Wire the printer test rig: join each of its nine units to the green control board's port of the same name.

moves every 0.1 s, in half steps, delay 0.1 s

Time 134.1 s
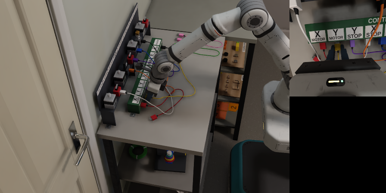C547 R490825546469595508524500597018e586721546

R485500504
R481502506
R479502506500500504500
R475502507501500506500
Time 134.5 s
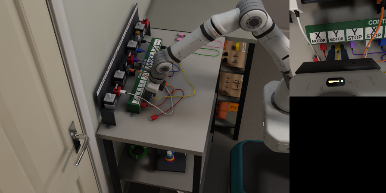C547 R489825546470595508524500597018e585721546

R473502507
R477502507501500506500
hold
hold
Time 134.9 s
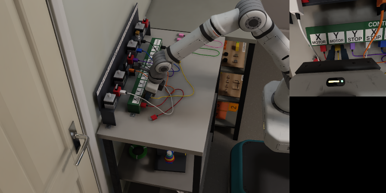C547 R489825546469595508523500597018e584722546

R485500504500502504500
R496500502500502502500
R500500500500502500500
R504500498
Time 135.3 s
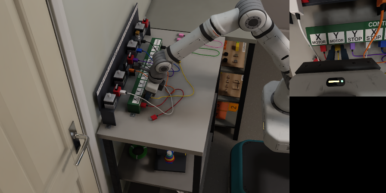C547 R489825546469595508524500597018e585721546

R504500498500500498500
hold
hold
R500498500500500500500
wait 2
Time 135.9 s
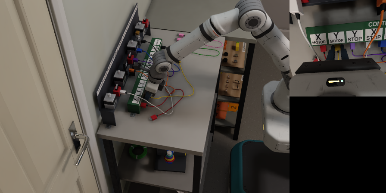C547 R489825546469595508524500597018e585721546

hold
R502500500500500500510
R502500500500500500508
hold
R500498500
hold
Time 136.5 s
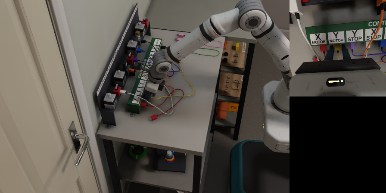C547 R489825546469595508524500597026e585721546

R500490500500496500500
R502476500500492498500
R504456500498484498500
R504440498498476496500
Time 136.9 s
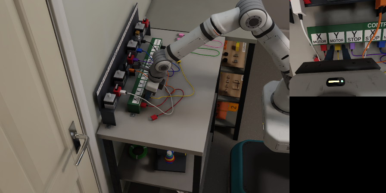C547 R489822546470595507520499598026e587720547

R505430495499472494500
R505426489501468494500
R507440473501466494500
R509456455501466492500
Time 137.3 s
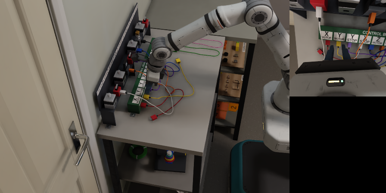C547 R490808545473596500499499600026e592717547

R510480435501466492500
R511498423501466492500
R511516427501466494500
R508534436501466494500
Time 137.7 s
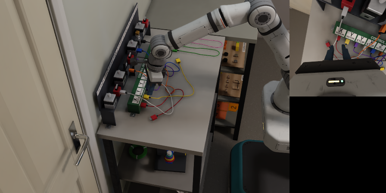C547 R492804531479598495474499597026e591717543

R506546452501468494500
R504550466501474494500
R504540480500482496500
R503526488500488498500
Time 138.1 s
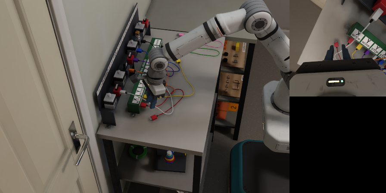C547 R493814522484598492455500589026e586721540

R500512496
R500504498
hold
hold
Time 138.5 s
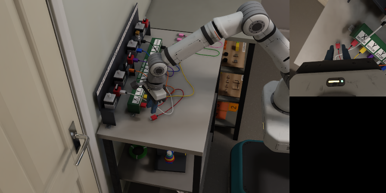C547 R494816521485598492451500587026e586721540

R504510502
R507524505500498500500
R509540505
R508548503
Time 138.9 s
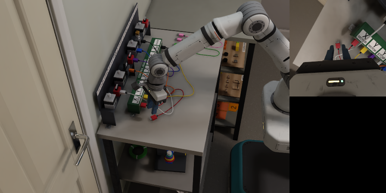C547 R495819521485598491451500587026e585722540

R506550503
R504542502
R506528503
R508516503
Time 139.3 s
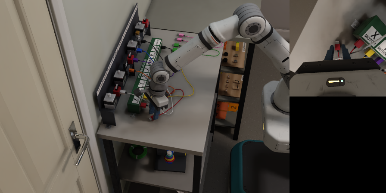C547 R496829522485598491450500587026e582724539

R508506503
hold
hold
R500500500500500500474
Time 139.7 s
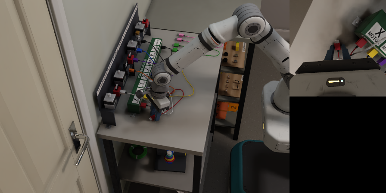C547 R497830522485598491451500587026e583724540

hold
hold
hold
hold
hold
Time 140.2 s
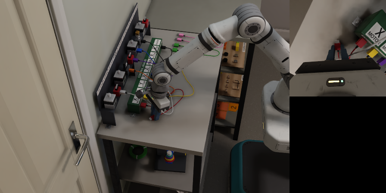C547 R497830522485598491451500587018e583724540

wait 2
R500484500
R498470500500502500500
R493456495500512500500
R485450490500524500500
R481442488500532500500
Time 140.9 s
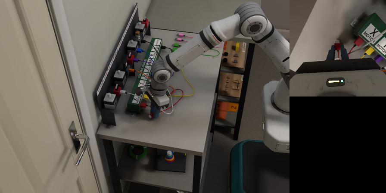C547 R496824522484598492456500590018e585722539

R480438485500534500500
R478436485500536500500
R474440485500536500500
R467452490500536502500
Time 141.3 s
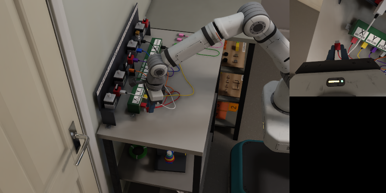C547 R491811519483598496479500598018e586721537

R456466495500536502500
R444480499500536500500
R437490503500536500500
R437498507502532500500
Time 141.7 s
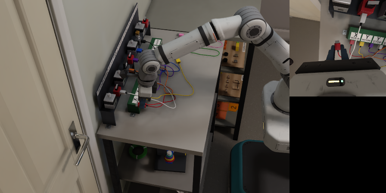C547 R481804518482598501505500600018e578728536

R443500507502528502500
R449506508500520502500
R457510507500510502500
R467512508500504500500
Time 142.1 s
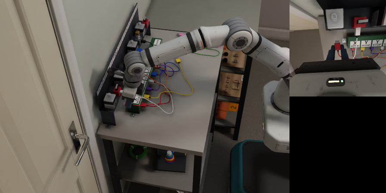C547 R470805519482598505523500597018e569737535

R477510505
R487504505
R496500502
hold
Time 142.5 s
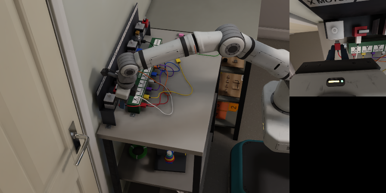C547 R465807520482598505524499597018e566741535

hold
R496500500
R492498501
R490500503
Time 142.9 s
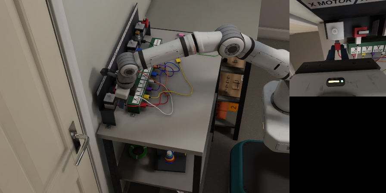C547 R465807520482598505524499597018e565742535

R490500503
R490500503
R488500503500500502500
R485500504
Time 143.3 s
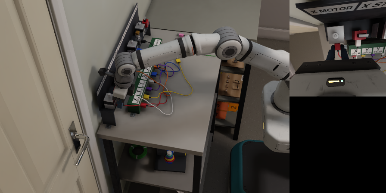C547 R463807521483598505524499597018e564744535

R483500506
R479500508501500506500
R477500507
R473500509
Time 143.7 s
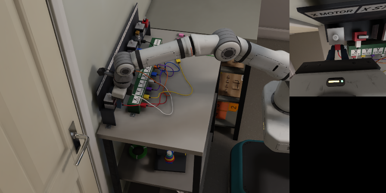C547 R462807521483598505524500597018e562746535

R473500509
R477500507501500508500
hold
hold
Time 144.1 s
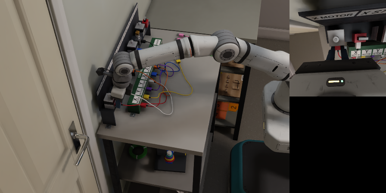C547 R461806521483598505524500597018e562747535

R487500505502500504500
R496500502500500502500
R502500500
R504498500500500500500
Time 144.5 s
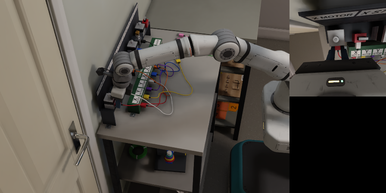C547 R461807521483598504524500597018e563746535

R506498501
hold
hold
R502498500500500500500
hold
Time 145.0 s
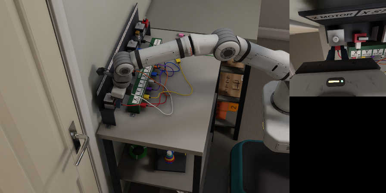C547 R461807521482598504524500597018e563745535

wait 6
R502498500500500500510
R502498500500500500509
hold
hold
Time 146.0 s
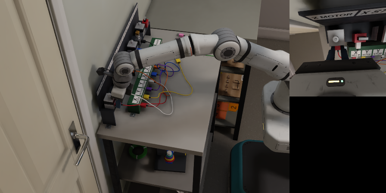C547 R462806521482598504524500597025e563745535

R500500500
R500490500
R502474500
R516466518500506500500
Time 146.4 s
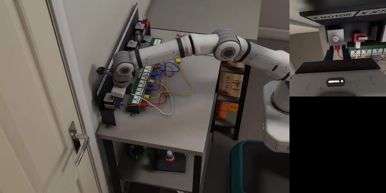C547 R462804521482598504524500597027e563745535

R535472546500514500500
R552484573500522500500
R560494586500528500500
R564498590500530500500
